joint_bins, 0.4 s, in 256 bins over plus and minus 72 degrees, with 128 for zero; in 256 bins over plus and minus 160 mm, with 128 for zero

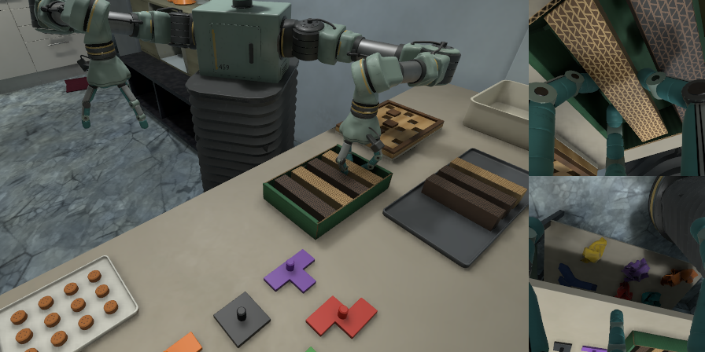R joints 109 41 -91 107 -114 119 72, 459 -187 972, 0 0 -100, -71 71 0, 142, tips 0 -82 146, 71 41 146, -71 41 147. L joints 80 78 -73 121 -129 120 -32, 370 404 865, 0 0 -100, 83 -56 0, 39, tips 0 31 147, 21 -15 145, -21 -15 145. Torso joints 250. Base. Camera 1089 376 1364, -76 -22 -61, -27 96 -1

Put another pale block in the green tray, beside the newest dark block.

128 128 128 128 128 128 128 255 128 128 128 128 128 128 128 128 128 126 132 131 131 132 121 131 43 128 134 130 131 124 130 125 124 130 128 128 128 128
